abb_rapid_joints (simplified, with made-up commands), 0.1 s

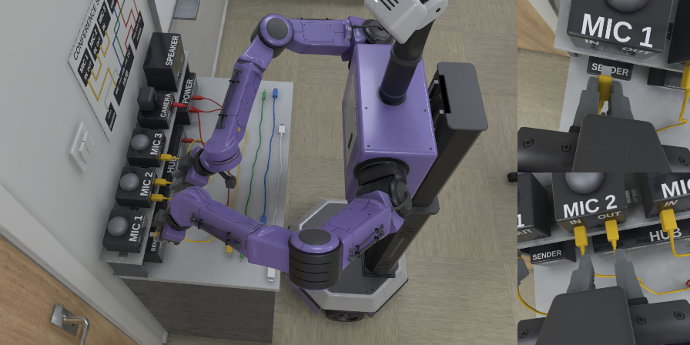R joints 108 -9 72 74 46 85 -113, 577 136 187, 66 -1 -76, -3 -100 -1, 28. L joints 137 45 30 105 80 47 -141, 599 277 157, 49 -1 -87, -3 -100 0, 16. Torso joints 723. Base. Camera 308 730 1271, 4 -50 -86, -100 -6 -1
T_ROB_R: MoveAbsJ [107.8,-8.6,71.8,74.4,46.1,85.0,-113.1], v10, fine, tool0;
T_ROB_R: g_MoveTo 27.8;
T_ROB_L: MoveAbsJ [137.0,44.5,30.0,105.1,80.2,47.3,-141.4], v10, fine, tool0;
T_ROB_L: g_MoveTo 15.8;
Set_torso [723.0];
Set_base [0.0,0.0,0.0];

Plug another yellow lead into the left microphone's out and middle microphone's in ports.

T_ROB_R: MoveAbsJ [110.4,-4.2,71.9,82.8,45.8,86.8,-110.6], v400, fine, tool0;
T_ROB_L: MoveAbsJ [135.0,40.9,32.3,104.1,80.1,47.4,-138.1], v150, fine, tool0;
T_ROB_L: g_MoveTo 0.0;
Set_base [-0.1,0.0,0.0];
